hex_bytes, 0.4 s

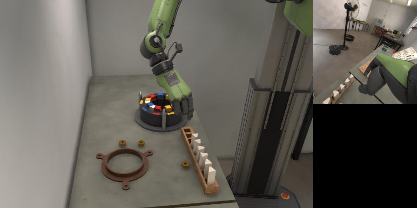R 95 465 746, 23 97 7, 41 -3 -91, 17, tips 15 24 124, 15 69 125, 6 44 74, -10 40 66. Base. Camera 725, 1 50 86, 100 -2 0

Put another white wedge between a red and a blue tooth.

8137C57F07EC7FF7FBD318008008008008008008008008008008008008028007A3
